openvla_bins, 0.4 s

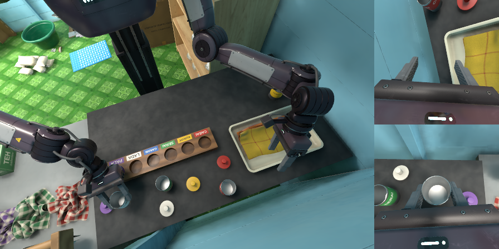R -227 256 559, 34 85 41, -90 42 -12, 51. L 287 103 533, -5 77 64, 5 -64 77, 75. Base. Camera 693, -8 -42 -91

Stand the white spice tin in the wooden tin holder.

145 94 142 127 121 113 96 128 128 128 128 128 128 174 128 128 128
